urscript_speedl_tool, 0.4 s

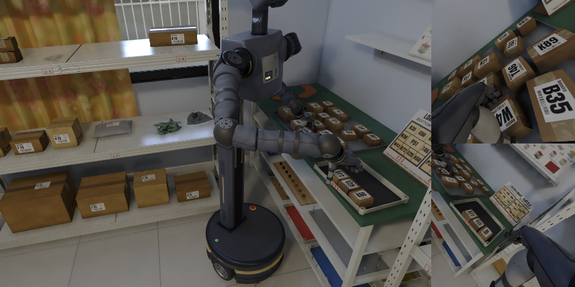R 419 644 815, 11 99 8, 82 -14 55, 96, tips 15 -12 123, 21 106 124, 4 106 125, -13 107 122, -28 104 102. L 540 896 1575, 0 100 0, -92 0 -39, 72, tips 15 1 124, 21 -86 125, 4 -86 125, -12 -85 122, -28 -83 109. Base. Camera 940, -2 52 85, 100 4 0

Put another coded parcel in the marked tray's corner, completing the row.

speedl(in_tool([0.000, 0.000, 0.000, 0.00, 0.00, 0.00]), a=5) # right
rq_move(0) # right
set_thumb([0.000, 0.000, 0.000]) # right
set_index([0.000, 0.000, 0.000]) # right
set_middle([0.000, 0.000, 0.000]) # right
set_ring([0.000, 0.000, 0.000]) # right
set_little([0.000, 0.000, 0.000]) # right
speedl(in_tool([0.000, 0.000, 0.000, 0.00, 0.00, 0.00]), a=5) # left
rq_move(64) # left
set_thumb([-0.001, 0.001, 0.001]) # left
set_index([0.000, -0.002, 0.000]) # left
set_middle([0.000, 0.003, 0.000]) # left
set_ring([0.000, 0.002, 0.000]) # left
set_little([0.000, -0.009, 0.000]) # left
set_base([0.000, 0.000, 0.000])
